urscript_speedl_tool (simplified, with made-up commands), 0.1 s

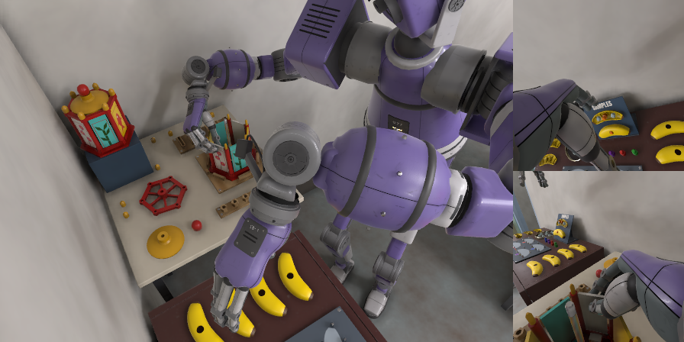R -177 714 735, 48 78 -40, -54 -9 -83, 3, tips 15 39 125, 24 57 126, 6 57 126, -10 43 56. L -60 517 240, 0 100 0, 62 0 79, 96, tips 15 12 123, 21 -106 124, 4 -106 125, -13 -107 122. Base. Camera 1632, -6 75 66, 100 8 0

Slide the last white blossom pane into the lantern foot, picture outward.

right: speedl(in_tool([0.059, 0.018, -0.082, 0.00, 0.00, 0.00]), a=5)
right: rq_move(210)
right: set_thumb([0.000, -0.033, 0.000])
right: set_index([0.000, 0.027, 0.009])
right: set_middle([-0.001, 0.027, 0.000])
right: set_ring([0.000, -0.002, 0.045])
left: speedl(in_tool([0.000, 0.000, 0.000, 0.00, 0.00, 0.00]), a=5)
left: rq_move(0)
left: set_thumb([0.000, 0.000, 0.000])
left: set_index([0.000, 0.000, 0.000])
left: set_middle([0.000, 0.000, 0.000])
left: set_ring([0.000, 0.000, 0.000])
set_base([0.000, 0.000, 0.00])
